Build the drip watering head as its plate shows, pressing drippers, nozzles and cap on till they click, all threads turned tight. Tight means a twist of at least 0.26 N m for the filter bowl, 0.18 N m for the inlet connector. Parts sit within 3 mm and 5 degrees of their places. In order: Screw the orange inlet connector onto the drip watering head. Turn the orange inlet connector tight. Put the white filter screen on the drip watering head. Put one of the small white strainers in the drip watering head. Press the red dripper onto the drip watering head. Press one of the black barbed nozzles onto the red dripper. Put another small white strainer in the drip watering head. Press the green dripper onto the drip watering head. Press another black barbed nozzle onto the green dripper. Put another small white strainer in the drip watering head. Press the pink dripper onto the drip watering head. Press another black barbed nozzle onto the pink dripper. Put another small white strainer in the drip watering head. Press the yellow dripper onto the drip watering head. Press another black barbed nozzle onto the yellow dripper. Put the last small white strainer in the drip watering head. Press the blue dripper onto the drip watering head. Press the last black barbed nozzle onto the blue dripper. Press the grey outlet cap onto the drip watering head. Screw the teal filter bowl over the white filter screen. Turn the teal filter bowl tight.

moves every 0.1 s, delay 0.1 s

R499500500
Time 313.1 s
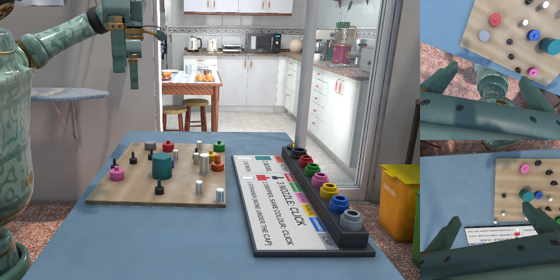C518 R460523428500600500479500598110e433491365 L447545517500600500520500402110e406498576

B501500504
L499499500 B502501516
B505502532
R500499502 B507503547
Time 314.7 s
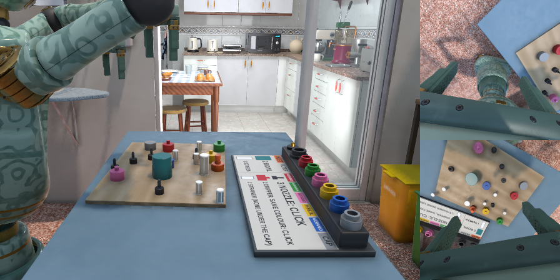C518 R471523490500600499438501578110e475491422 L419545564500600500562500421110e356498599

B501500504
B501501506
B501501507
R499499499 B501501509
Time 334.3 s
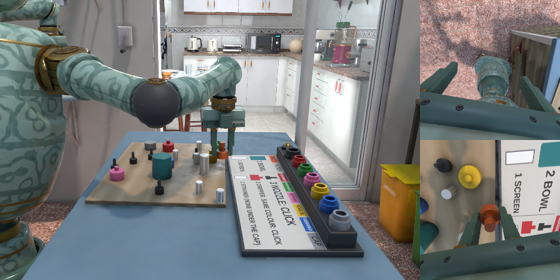C518 R513586485500600500598501522033e478537422 L358545585500600500595500468110e286498580

R541475517500482499500
R543478517500481499500
R544480518500481499500
R546482518500481499500
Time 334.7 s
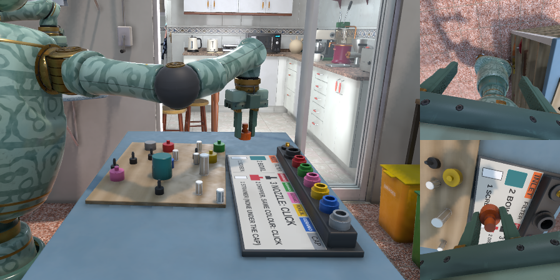C518 R530575492499600500588501547033e488531435 L358545585500600500595500468110e286498580

R547484518500482498500
R546487518501482498500
R541491516500481499500
R535495513500482499500
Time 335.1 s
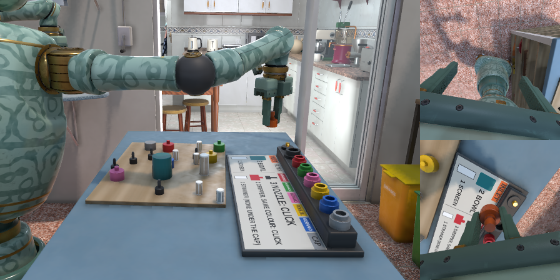C518 R549568500499600500572500569033e495527454 L358545585500600500595500468110e286498580

R525502509500485498500
R515507505499490498500
R508505501499495499500
R503501499500498499500
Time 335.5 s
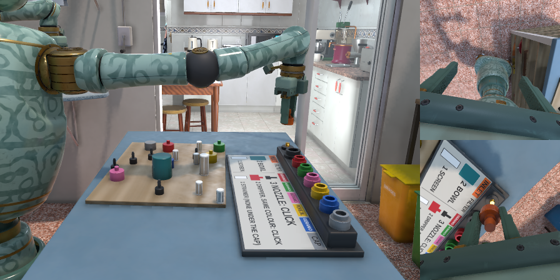C518 R560568505499600500556500583033e497526471 L358545585500600500595500468110e286498580

hold
hold
hold
hold
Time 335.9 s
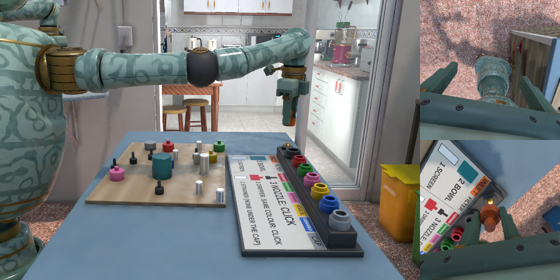C518 R561569505500600500554500584033e497526472 L358545585500600500595500468110e286498580

R500507500
R500515500
R500522500
R501525499
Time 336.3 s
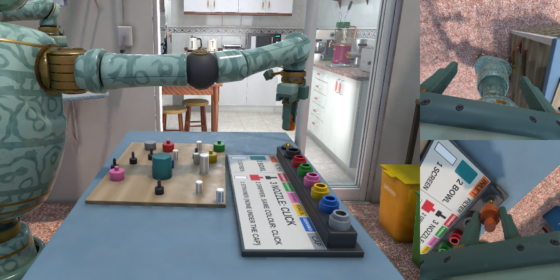C518 R561573505500600500554500584033e497527472 L358545585500600500595500468110e286498580

R500522499
R500517499
R500512500
R500508500
